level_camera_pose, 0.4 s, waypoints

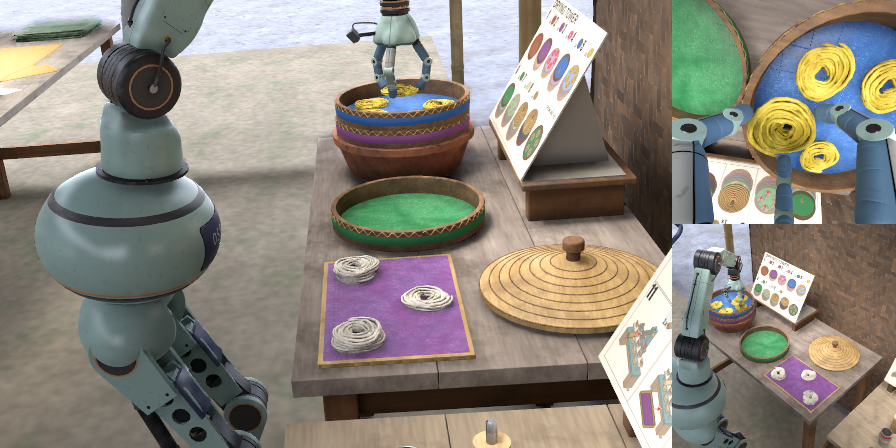R 93 476 1867, 0 100 -1, 33 1 94, 73, tips 0 -45 146, 38 21 146, -39 22 146. Base. Camera 690, -3 38 92, 100 8 0
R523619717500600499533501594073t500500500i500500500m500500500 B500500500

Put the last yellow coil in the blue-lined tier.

R531621757500600500533500594057t500511498i486492497m515491497
